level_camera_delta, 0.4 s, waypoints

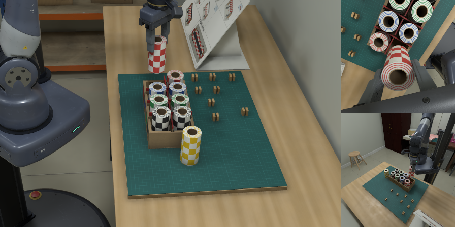R 7 771 1251, 1 100 0, -62 0 -78, 49. Base. Camera 1861, 4 63 77, 100 -6 0

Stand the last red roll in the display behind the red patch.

R499572501500500500497 B500500500
